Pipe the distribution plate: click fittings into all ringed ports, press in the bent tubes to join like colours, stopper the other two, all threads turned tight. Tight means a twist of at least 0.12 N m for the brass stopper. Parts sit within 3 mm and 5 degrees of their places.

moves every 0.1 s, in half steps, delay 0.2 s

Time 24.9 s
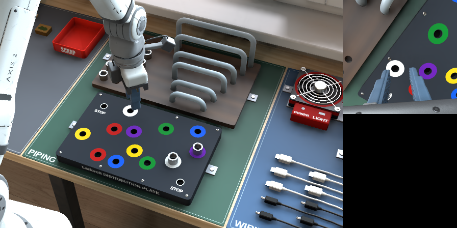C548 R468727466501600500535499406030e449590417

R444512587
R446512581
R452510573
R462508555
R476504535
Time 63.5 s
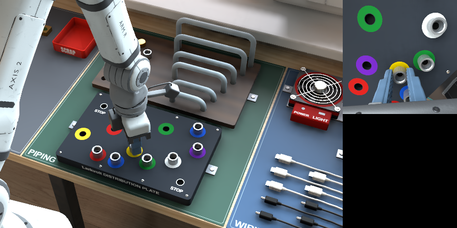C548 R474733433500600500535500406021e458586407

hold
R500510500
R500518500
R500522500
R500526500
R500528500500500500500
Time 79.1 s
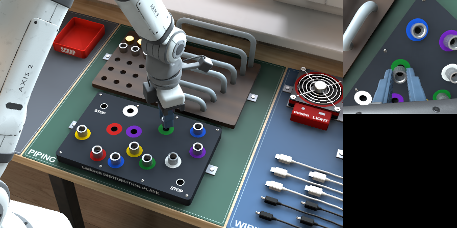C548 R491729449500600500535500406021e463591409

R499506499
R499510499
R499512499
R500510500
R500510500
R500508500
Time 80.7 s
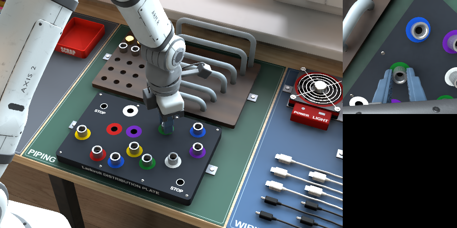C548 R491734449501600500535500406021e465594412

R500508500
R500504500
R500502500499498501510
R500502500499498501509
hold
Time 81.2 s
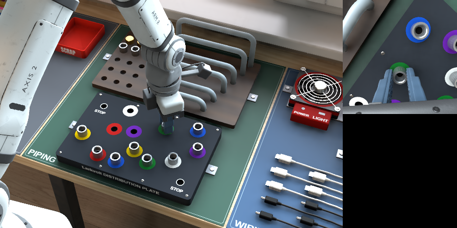C548 R491734449500600500535500406023e465593412

R500500500500500500500
R500496500
R500488500
R500476500
R497466506
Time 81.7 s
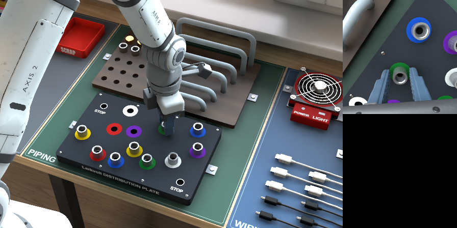C548 R491733449500600500536500407030e464593411

R495464520
R490476546
R486490571
R481500588
R479502596
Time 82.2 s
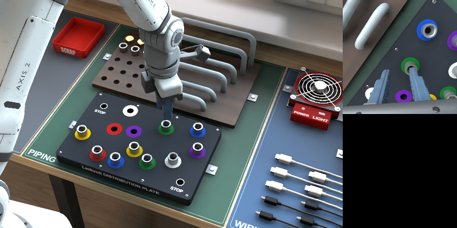C548 R489726458500600500536500407030e460591412

R479504596
R478504597
R478504597
R478504597
R479504596
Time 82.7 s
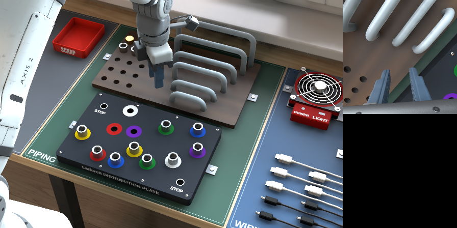C548 R483727485500600499536499407030e456602425

R479504596
R481504588
R483506577
R489512553
R493516529
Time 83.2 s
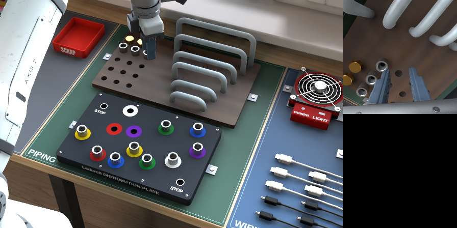C548 R477728509500600499536499407030e452617437

R498510511
hold
R501500499
hold
hold
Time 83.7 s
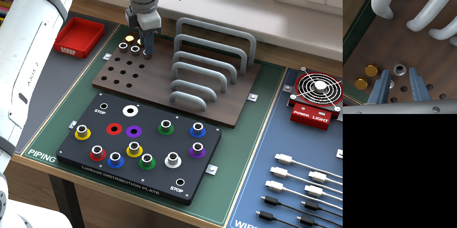C548 R477730513500600500536500407030e452621439

hold
R500510500
R500522500
R499526501
R500520503
R500512500
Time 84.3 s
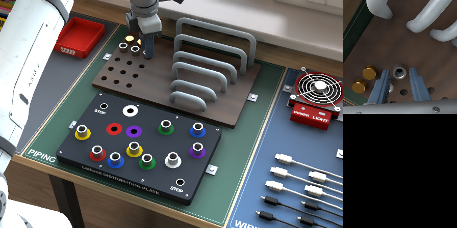C548 R477734513500600500536500407030e452623440

R501506499
hold
R500500500500500500470
hold
hold
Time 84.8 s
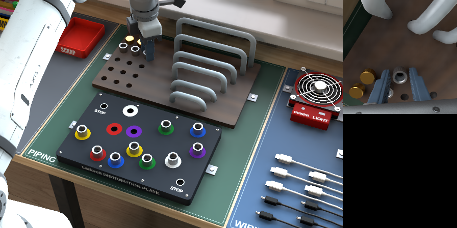C548 R477736513500600500536500407029e452625440

hold
R500496500
R500482500
R498468496
R499466477
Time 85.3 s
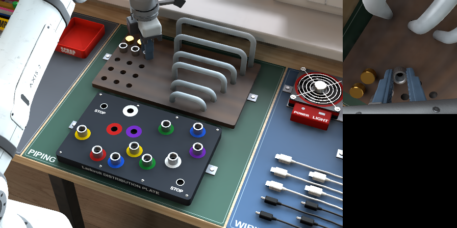C548 R477735513500600500536500407021e452624440

R497474456
R494486427
R494494404
R493498393
R492498391
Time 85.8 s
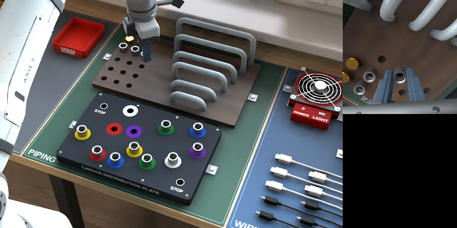C548 R476729498500600500536500407021e452609432

R493500390
R493498390
R492498391
R493498393
R493500398
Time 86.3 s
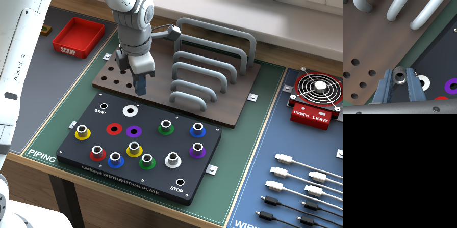C548 R474729469500600500536500407021e452594419

R494500407
R495500429
R496498455
R498500479
hold
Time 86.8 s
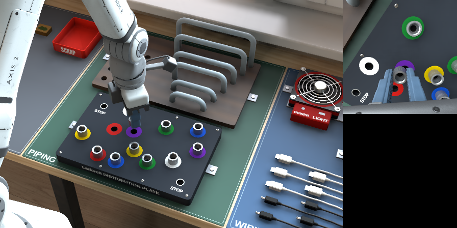C548 R472729447500600500536500407021e453587410

hold
hold
R501504501
R501510501
R501512501
R501512501
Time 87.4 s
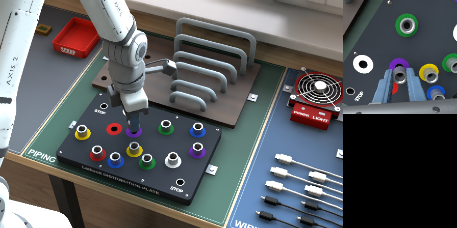C548 R473730446500600500536500407021e454587411

R500510500
R500508500
hold
hold
hold
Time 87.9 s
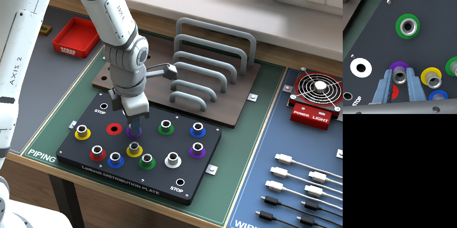C548 R473733447500600500536500407021e455589413

R500510500
R500518500
R500522500
R500528500
hold
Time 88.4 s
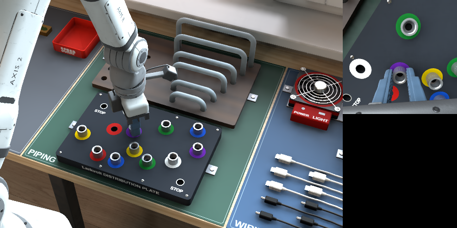C548 R473733447500600500536500407021e455590413

hold
R500518500
R500510500
R500506500
R500504500500500500510
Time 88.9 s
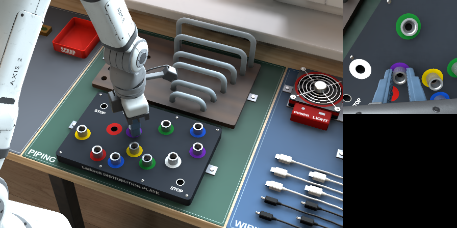C548 R473734447500600500536500407021e455590413

R500504500500500500509
hold
R500502500
R499496499
R499488499
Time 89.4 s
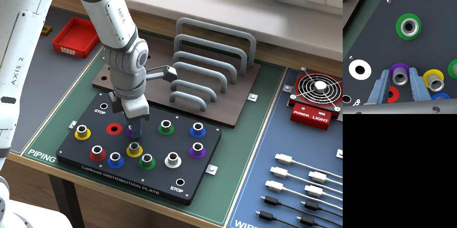C548 R473734447500600500536500407030e455590413

R500476500
R500460506
R501452514
R497458541
R497472568
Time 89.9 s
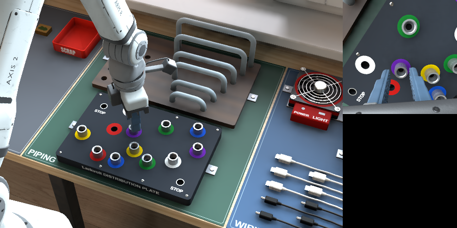C548 R473726448500600500536500407030e452585409

R495492591
R494508601
R494516604
R495516605
R495514605
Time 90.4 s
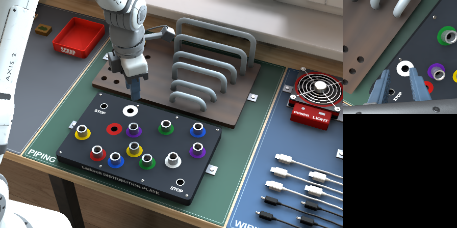C548 R471724472500600500536499407030e449592419

R494514606
R493514605
R494514604
R495514599
R496512589
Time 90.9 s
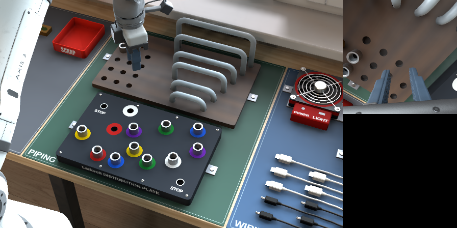C548 R469728501500600499535499407030e448609433

R497508565
R497504541
R498502520
hold
hold
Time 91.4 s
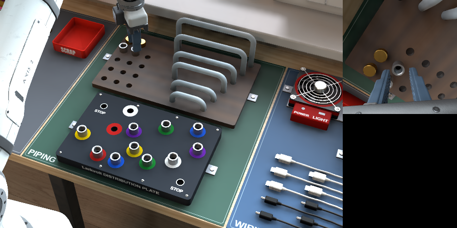C548 R468731516500600500536500407030e447622441

hold
hold
R500510500
R500520500
R500524500
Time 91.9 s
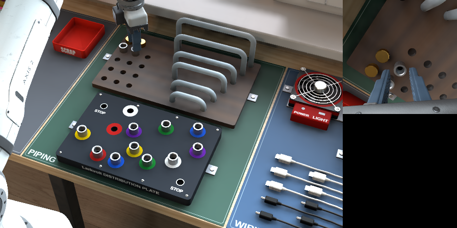C548 R468731516500600500536500407030e447622441

R500520500
R500512497
R499506499
R500502500
R500500500500500500470
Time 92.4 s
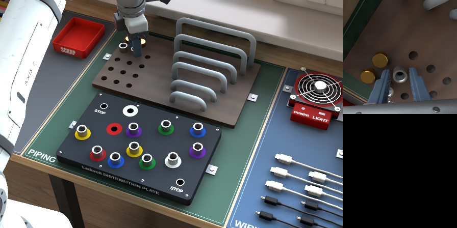C548 R468736516500600500536500407030e448625442

hold
hold
hold
R500500500
hold
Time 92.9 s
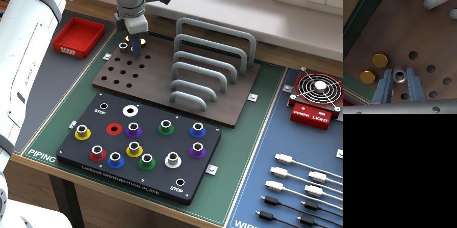C548 R468736516500600500536500407021e448625442

R500498500
R500482500
R498466496
R498466476
R496476455
R492488427
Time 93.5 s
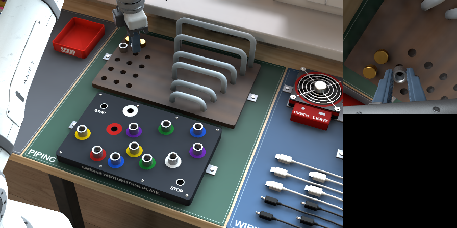C548 R468731514500600500536500407021e447620440

R489494403
R487498390
R486498389
R486500389
R487500390
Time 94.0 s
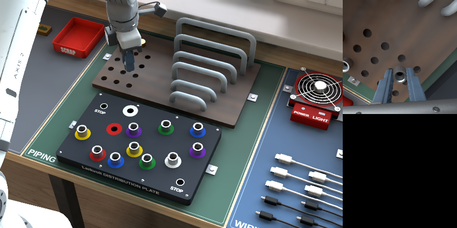C548 R465729489500600501536500407021e446602429

R487498390
R487498390
R489500394
R488500404
R490500428
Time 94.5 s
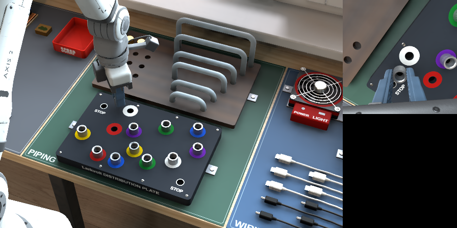C548 R462729459500600501536500407021e446589416

R494500454
R499500477
hold
hold
hold
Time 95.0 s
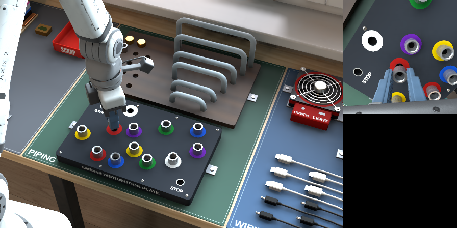C548 R461729448500600500536500407021e447585412

R500504500
R500510500
R501512501
R501510501
R500506500
R500506500
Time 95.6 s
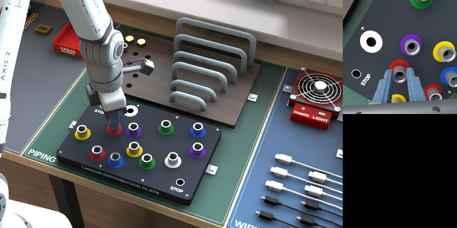C548 R461731448500600500536500407021e447587414

hold
hold
hold
R499508499
R499518499
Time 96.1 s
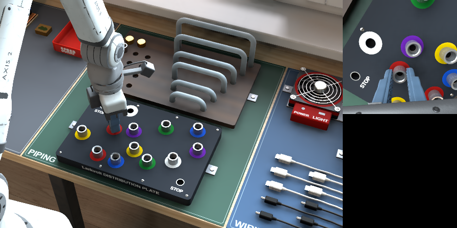C548 R461732448500600500536500407021e448588415

R500522500
R500526500
R500528500
hold
R500516500
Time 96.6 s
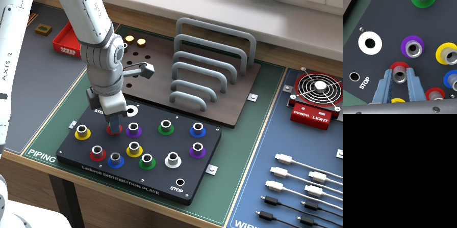C548 R461734448501600500535500406021e448589416

R500506500
R500502500
R500500500499500501510
R500500500499500501509
hold
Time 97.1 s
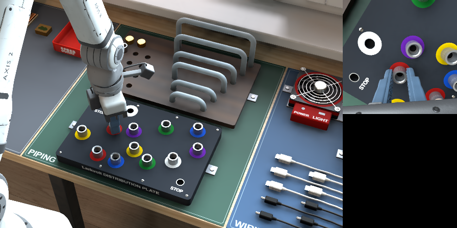C548 R461734448500600500535500406021e448589415

hold
R500498500
R499488499
R500476500
R500460506
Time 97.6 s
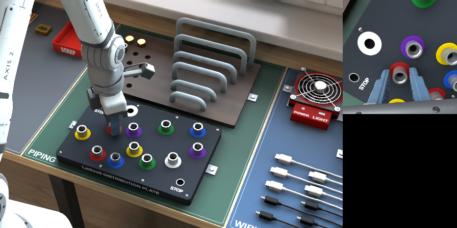C548 R461733448500600500535500406030e448588415

R501452514
R500458541
R500472571
R498494593
R500510603
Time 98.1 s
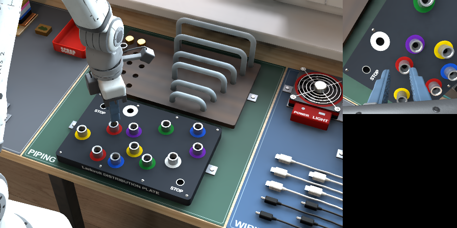C548 R461723455500600500535500406030e444584412

R500514606
R500514606
R498514608
R500516606
R500516606
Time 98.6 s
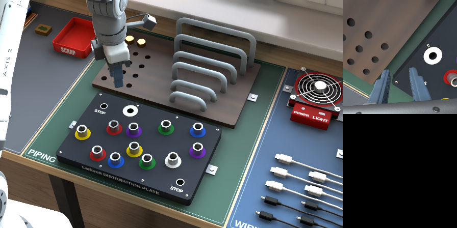C548 R461725483500600499535499406030e444598426

R500514606
R499512600
R499512592
R501510569
R500506544
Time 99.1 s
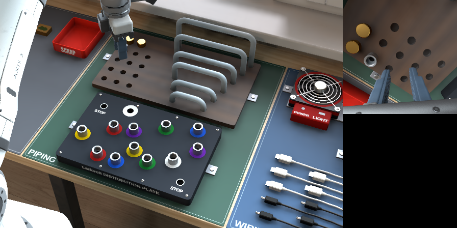C548 R460729511500600499535499406030e443617440

R499500521
hold
hold
hold
R500510500
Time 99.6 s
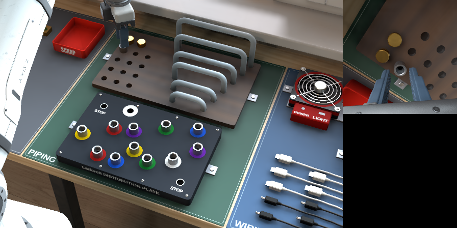C548 R460730519500600499535500406030e443623442

R500522500
R501524499
R500520497
R499512499
R500508500
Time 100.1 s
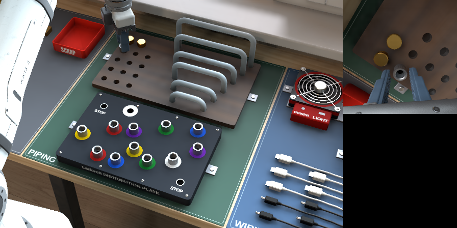C548 R460735519500600500535500406030e443625443

hold
hold
R500498500501500499470
hold
hold
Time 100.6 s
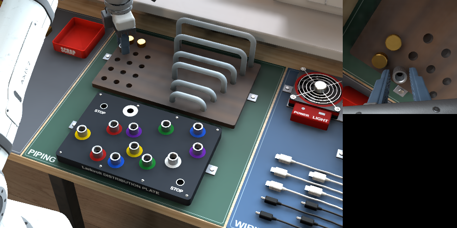C548 R460736519500600500535500406027e443626443

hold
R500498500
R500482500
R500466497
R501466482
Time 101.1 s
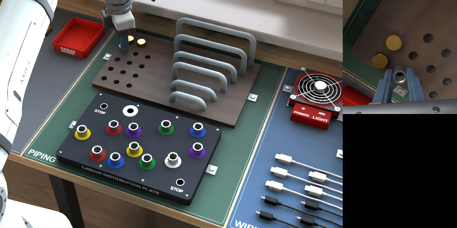C548 R460735519500600500535500406021e443625443

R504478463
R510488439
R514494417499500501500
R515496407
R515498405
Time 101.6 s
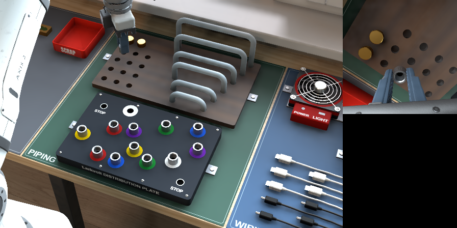C548 R462729507500600500535500406021e444612436

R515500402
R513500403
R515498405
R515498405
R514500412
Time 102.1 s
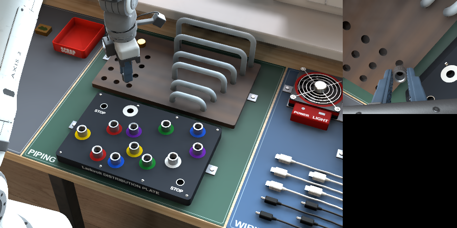C548 R466729481500600500535500406021e448598425

R511500423
R509500443
R506498464
R502500483
hold
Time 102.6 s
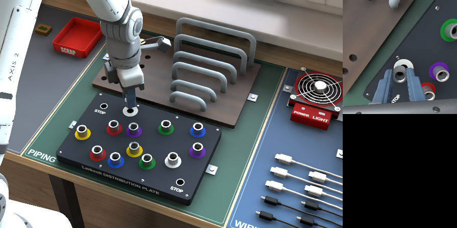C548 R469729463500600500535500406021e450591417

hold
R500504503
R500508503
R500508503
R500508500
R500508500
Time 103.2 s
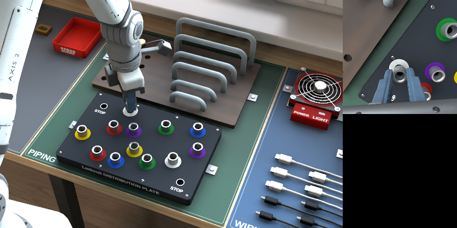C548 R469730462500600500535500406021e451592418

R500506500
hold
hold
hold
R500510500
R500518500
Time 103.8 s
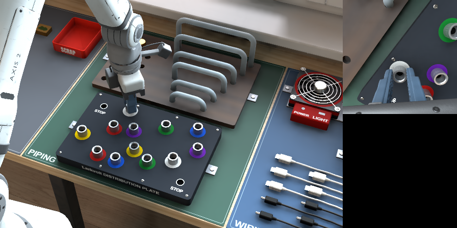C548 R469732463500600500535500406021e451593419

R500522500
R501528499
hold
hold
R501516499
